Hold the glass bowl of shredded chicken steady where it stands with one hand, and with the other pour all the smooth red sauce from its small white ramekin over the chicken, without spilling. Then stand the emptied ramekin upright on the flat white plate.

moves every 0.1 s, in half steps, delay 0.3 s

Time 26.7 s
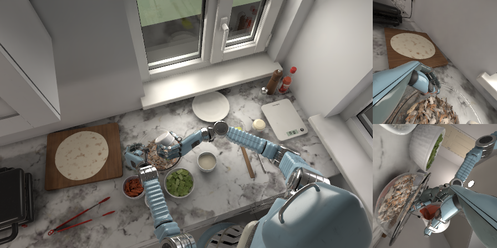C562 R481761366417520552446495416081t516538630i525635627m507635627r489632622l472631606e605749344 L451780369543551575588459477001t517418625i525403626m506399627r489400622l472402606e497729258

hold
R496496502492504491500
R492494503483508480500
R490492505478510476500e504450554
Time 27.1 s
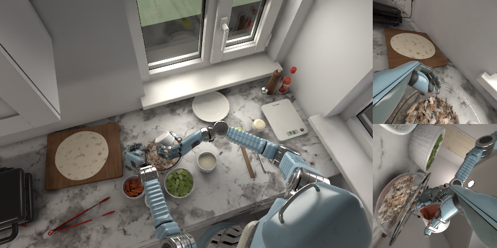C562 R481761366417520552446495416081t516538630i525635627m507635627r489632622l472631606e605749344 L451780369543551575588459477001t517418625i525403626m506399627r489400622l472402606e497729258

R489492504478512476500e500444555
R488492505477512478500t501508500r499498500e493442554
R486492507474512478500
R488492508474516478500
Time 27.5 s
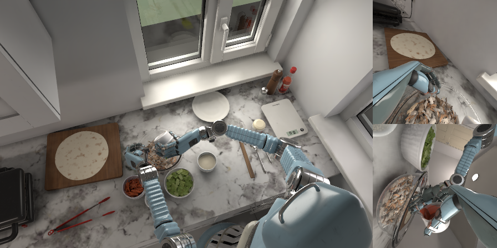C562 R479761368425538553440492421081t516538630i525635627m507635627r489632622l472631606e606739355 L451780369543551575588459477001t517418625i525403626m506399626r489400622l472402606e497728258

R488492508476518479500
R488492508476518482500
R486492509475518483500
R488492511475520483500
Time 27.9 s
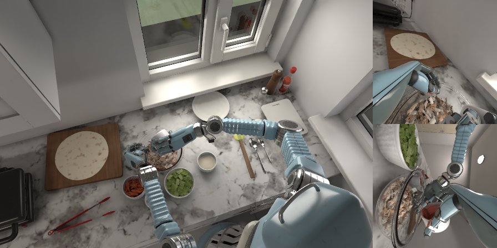C562 R477761370440560552429489430084t517535628i525636627m507635627r488632622l472631606e602725366 L451780369543551575588459477001t517418625i525403626m506399626r489400622l472402606e497729258

R491494511475522483500
R492494509474522488500
R491494511475524489500
R492494512475524489500
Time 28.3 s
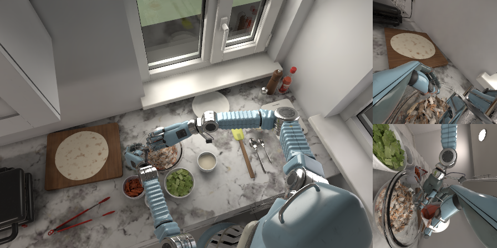C562 R475761372456577547418487444084t517535628i525636627m507635627r488632622l472631606e597718370 L451780369543551575588459477001t517418625i525403626m506399626r489400622l472402606e497729258

R495494512475524492500
R498496511475526492500
R499496513476526495500
R501494514476526497500
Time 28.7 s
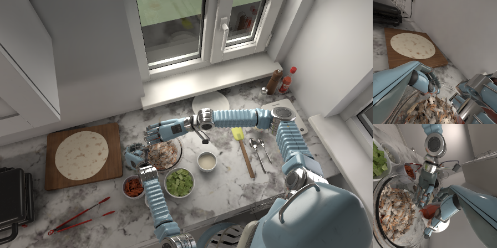C562 R473761374470587538409486461084t517535628i525636627m507635627r488632622l472631606e595719370 L451780369543551575588459477001t517418625i525403626m506399626r489400622l472402606e497729258

R504496514477526496500
R504494511476524497500
R506496511474524499500
R508496512474526499500
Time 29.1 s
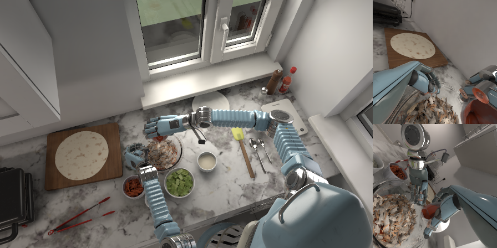C562 R474760377482595523402485486084t517535628i525636627m507635627r488632622l472631606e593723368 L451780369543551575588459477001t517418625i525403626m506399626r489400622l472402606e497729258

R509496511476526500500
R511496509476524503500
R513496509475524505500 Lt501494498i499505499m500502500
R515496507475524505500 Lt500498499i500502499m500501500r500501500
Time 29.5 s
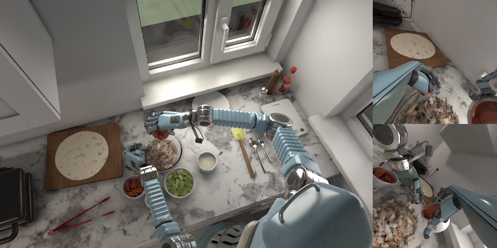C562 R475760380486599506401485508084t517535628i525636627m507635627r488632622l472631606e593727366 L451780369543551575588459477001t517418625i525403626m506399626r489400622l472402606e497729258

R515496507475522505500 Lt500500501i500499500m500499500r500499500l500499500
R513496506475520507500 Lt500504501i500497500m500497500r500496500l500496500
R512498505478518507500 Lt500504500i500495500m500495500r500495500l500495500
R509498502488510505500 Lt500506500
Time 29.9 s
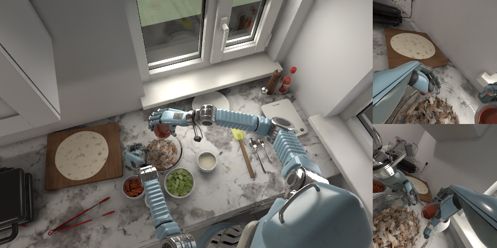C562 R478760381483598492405486527084t517535628i525636627m507635627r488632622l472631606e595730364 L450780369543551575588459476001t517419625i525403627m506399627r489400622l472402606e497729258

Li500495500m500495500r500496500l500495500
Lt499506501i500493500r500495500l500489500
R498498499501500498500 Lt499506501m500497500
Lt500503501i500496501
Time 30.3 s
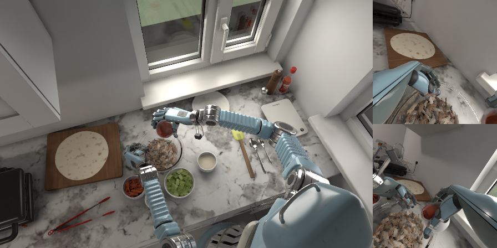C562 R480759382476595479410486541084t517535628i525636627m507635627r488632622l472631606e598733361 L451780369543550575588459476012t516424626i525398627m506395627r489395623l472397606e497729258

Lt500506501
Lt500504501
hold
R500496500t499511502i499488501r501498500 L501498498t500502499
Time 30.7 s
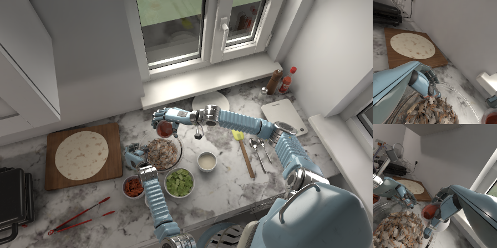C562 R480759382476595479410487541084t517535628i525636627m507635627r488632622l472631606e598733361 L451780369543550575588459476022t516430627i525391627m506391627r489390622l472387606e497729258

Lt501495498
Lt501496498
Lt501497499
hold
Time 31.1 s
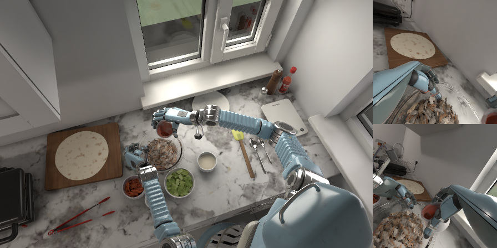C562 R480759382477595479410487541084t517535629i525636627m507635627r489632622l472631606e598733361 L451780369543550575588459476028t515435628i525391627m506391627r489390622l472387606e497729258

hold
hold
hold
hold
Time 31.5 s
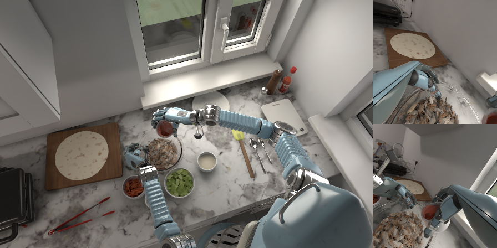C562 R480759382477595479410487541082t516537629i525635627m507635627r489632622l472631606e598733362 L451780369543550575588459476024t516431626i525391627m506391627r489390622l472387606e497729258

R512488505499512504500 L496486499t500511501i500489500m500489500r500489500l501491500
R526480512498522509500 L490472499t500513501i500487500m500487500r500487500l501490500
R537478516499528510500 L488458495l501491500
R542478518498532511500 L488448492l500495500
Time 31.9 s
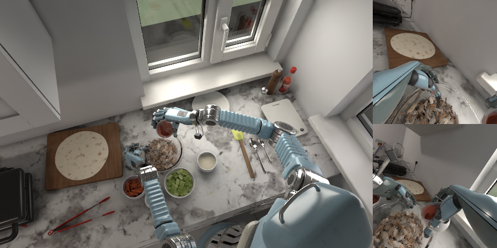C562 R480759382476595479410486542082t516537629i525635627m507635627r489632622l472631606e599734361 L451780369543550575588459477024t516431626i525391628m506391627r489390622l472387606e496728258

R544480520498534511500 L492434482
R544482522498534511500 L498426469r500499500
R544486522499534513500 L508430451l500499500
R544488522499534513500t501509501 L518438439e472514431
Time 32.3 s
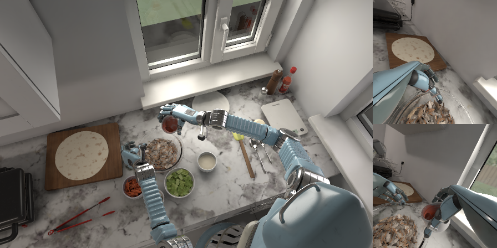C562 R488754386464592485424480562082t516537629i525635627m507635627r489632622l472631606e606741353 L448770368543551575588459477048t516443627i525378627m506378627r489378622l473376606e492727254

R547492522498534511500 L526450430
R546492524498534511500 L531462424
R544496522498534511500 L533476423
R544498522499536510500 L533486428
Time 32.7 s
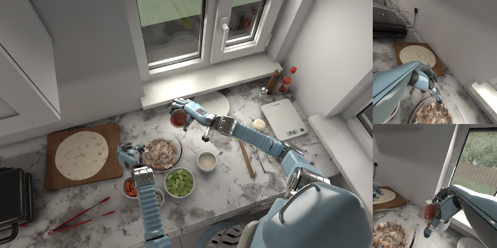C562 R497751392452587495445474579082t516537630i525635627m507635627r489632622l472631606e608750341 L450755357542551575589460477049t516443628i525378627m506378627r489377622l473374606e486731240

R543498524499536510500 L530492438
R543500524498534511500 L523496452
R543504527498534511500 L514500472
R542506525498534511500
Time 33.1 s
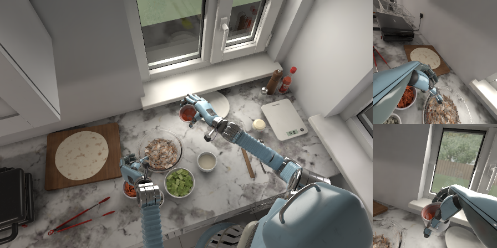C562 R506750397445583506467472590082t516537630i525635627m506635627r489632622l472631606e606756332 L456750342542551575589460477049t516443628i525378627m506378627r489377622l473374606e486735228

R542508525498534511500
R540510524498534511500e477512469 L500500500
R539510526498534511500e483506483
R537512527498534511500e485504493
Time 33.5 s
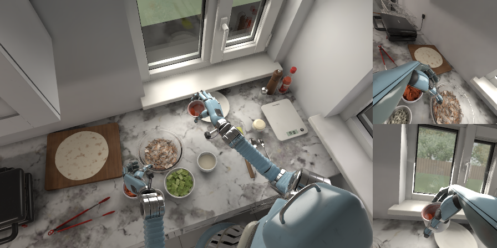C562 R517750404441577521498472596082t516537630i525635627m506635627r489632622l472631606e600762318 L459749335543550575588459477049t516443628i525378627m506378627r489377622l473374606e487737222

R536516526498534511500e490500505
R533518526498536511500e492498512
R533520526498536511500e480500504
R532524528498534511500e476500503
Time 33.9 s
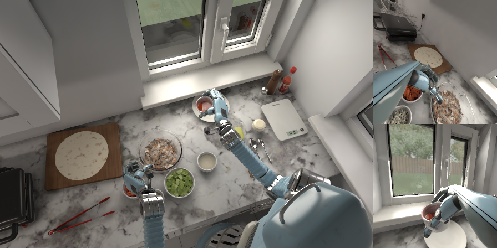C562 R526753411441572536526475593082t516537630i525635627m506635627r489632622l472631606e597763317 L459749335543550575588459476049t516443628i525378627m506378627r489377622l473374606e487737222

R527528526498534511500e477498512
R525530527498534511500e471498512
R522532527498534511500e470494519
R519536524498534511500e468492522
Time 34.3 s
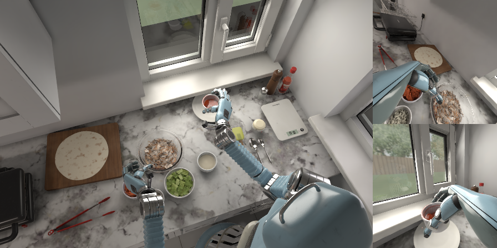C562 R533758418446567550552480583082t516537630i525635627m506635627r489632622l472631606e593763318 L459749335543550575588459476049t516443628i525378627m506378627r489377622l473374606e487737222

R513540522498534511500
R507542522498532511500
R501546520498528509500
R497550519498522506500
